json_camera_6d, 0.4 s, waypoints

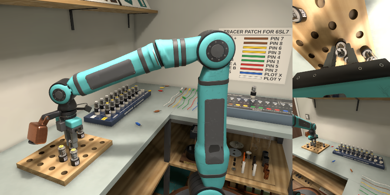R -300 188 857, 2 95 33, 80 18 -58, 28. Base. Camera 514, -2 -95 -33
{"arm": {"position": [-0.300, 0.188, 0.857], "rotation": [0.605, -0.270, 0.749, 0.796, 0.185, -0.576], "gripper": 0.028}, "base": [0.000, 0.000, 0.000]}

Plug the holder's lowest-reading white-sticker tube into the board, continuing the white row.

{"arm": {"position": [-0.299, 0.109, 0.839], "rotation": [0.608, -0.269, 0.747, 0.794, 0.186, -0.579], "gripper": 0.000}, "base": [0.000, 0.000, 0.000]}
